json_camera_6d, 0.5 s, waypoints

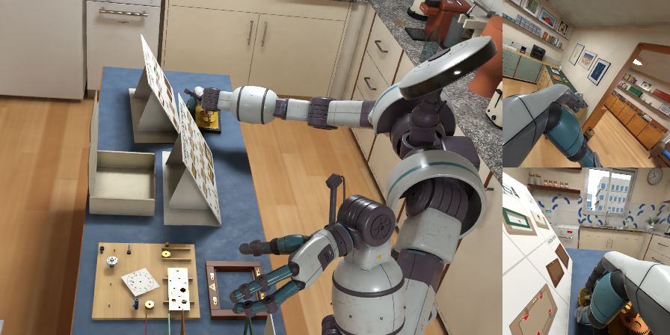R -271 -248 2624, -57 49 67, 19 -71 68, 27, tips 22 26 153, 22 91 154, 9 55 93. L -11 186 1095, -95 22 20, 7 -48 87, 119, tips 21 14 152, 30 -130 154, 6 -130 154. Base. Camera 1396, 15 -80 -58
{"right": {"position": [-0.271, -0.248, 2.624], "rotation": [-0.803, -0.511, -0.308, 0.190, -0.708, 0.680], "gripper": 0.027, "thumb": [0.022, 0.026, 0.153], "index": [0.022, 0.091, 0.154], "middle": [0.009, 0.055, 0.093]}, "left": {"position": [-0.011, 0.186, 1.095], "rotation": [-0.292, -0.848, -0.443, 0.073, -0.481, 0.873], "gripper": 0.119, "thumb": [0.021, 0.014, 0.152], "index": [0.030, -0.130, 0.154], "middle": [0.006, -0.130, 0.154]}, "base": [0.000, 0.000, 0.000]}

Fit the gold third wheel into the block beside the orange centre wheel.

{"right": {"position": [-0.272, -0.246, 2.623], "rotation": [-0.805, -0.503, -0.315, 0.193, -0.723, 0.663], "gripper": 0.026, "thumb": [0.022, 0.026, 0.153], "index": [0.022, 0.090, 0.154], "middle": [0.008, 0.055, 0.093]}, "left": {"position": [-0.012, 0.186, 1.095], "rotation": [-0.292, -0.848, -0.443, 0.074, -0.481, 0.873], "gripper": 0.119, "thumb": [0.021, 0.013, 0.152], "index": [0.030, -0.130, 0.154], "middle": [0.006, -0.130, 0.154]}, "base": [0.000, 0.000, 0.000]}
